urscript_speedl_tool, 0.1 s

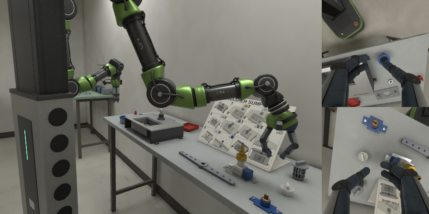R 405 277 655, -2 100 1, -87 -2 50, 24, tips 0 -21 145, 12 20 147, -12 20 147. L -297 228 1362, 1 100 0, -26 0 96, 31, tips 0 25 146, 12 -24 147, -12 -24 146. Base. Camera 413, 1 19 98, 100 -4 0

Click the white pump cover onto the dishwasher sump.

speedl(in_tool([0.011, -0.086, 0.145, -0.01, 0.01, -0.05]), a=5) # right
rq_move(206) # right
set_thumb([0.000, 0.000, 0.000]) # right
set_index([0.000, 0.000, 0.000]) # right
set_middle([0.000, 0.000, 0.000]) # right
speedl(in_tool([0.092, 0.126, -0.014, 0.01, 0.00, -0.72]), a=5) # left
rq_move(192) # left
set_thumb([0.000, 0.000, 0.000]) # left
set_index([0.000, 0.000, 0.000]) # left
set_middle([0.000, 0.000, 0.000]) # left
set_base([0.000, 0.000, 0.00])
